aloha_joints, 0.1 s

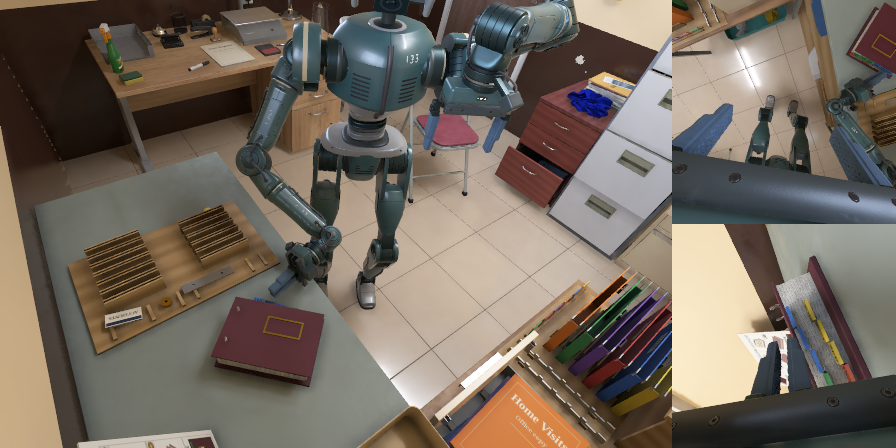R joints 41 27 -81 77 -32 -94 31, 560 -274 76, 74 -67 -12, 0 19 -98, 9. L joints 132 15 -113 68 -49 98 -133, 492 86 489, 0 0 -100, 0 -100 0, 110. Torso joints 469. Base. Camera 1090 -203 889, -68 8 -73, 4 100 8
[2.311, 0.265, -1.964, 1.182, -0.858, 1.708, -2.319, 1.00, 0.712, 0.464, -1.419, 1.337, -0.551, -1.638, 0.549, 0.08, 0.469, 0.000, 0.000, 0.000]

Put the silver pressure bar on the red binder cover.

[2.311, 0.265, -1.964, 1.183, -0.858, 1.707, -2.319, 1.00, 0.718, 0.464, -1.428, 1.337, -0.545, -1.641, 0.554, 0.09, 0.469, 0.000, 0.000, 0.000]
